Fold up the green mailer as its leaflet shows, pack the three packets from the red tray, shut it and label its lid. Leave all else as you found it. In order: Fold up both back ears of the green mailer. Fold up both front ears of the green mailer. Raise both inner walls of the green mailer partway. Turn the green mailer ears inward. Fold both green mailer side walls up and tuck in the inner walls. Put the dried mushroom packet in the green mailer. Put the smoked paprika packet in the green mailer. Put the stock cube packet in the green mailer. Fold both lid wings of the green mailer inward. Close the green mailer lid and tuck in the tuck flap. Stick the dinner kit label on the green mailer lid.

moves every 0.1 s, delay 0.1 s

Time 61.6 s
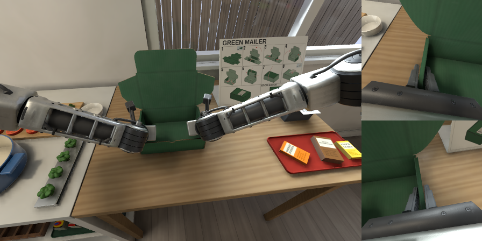C546 R517611346501572570598487512016e579535306 L459610340482567572598513512015e409534289 E493546

hold
hold
hold
hold
hold
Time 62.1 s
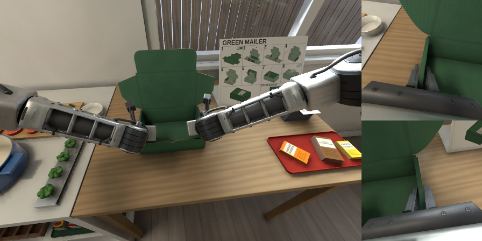C546 R517611346501572570598487512016e578535306 L459610340482567572598514512015e409534289 E493546

hold
hold
hold
R501505502501500499500
hold
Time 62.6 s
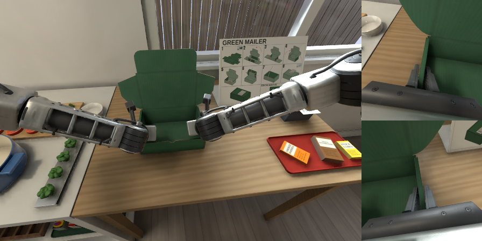C546 R517611346501572570598487512016e578535306 L459610340482567572598514512016e410534289 E493546

hold
L497516504503499502500
hold
hold
R501507503502501499500 L498512502500499501500
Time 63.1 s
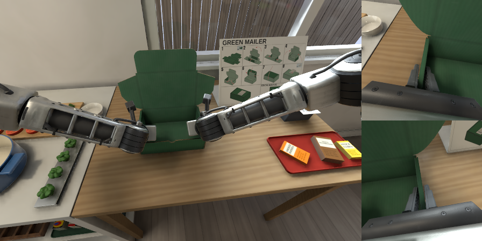C546 R517610346501571570598487512016e578535306 L459610340482567572598514512016e410534289 E493546

R501509504504500499500 L498509501497499500500
R502511505506500499500 L499506500497499500500
R502514506507501499497 L499504500497500501500
R502515506505501499496 L499503500498500501500
R503516505503501499508
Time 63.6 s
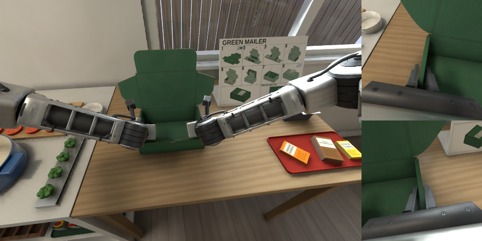C546 R517610347501567574598487512015e578536305 L458611339482572567598514512016e409533289 E493546

hold
hold
hold
hold
hold
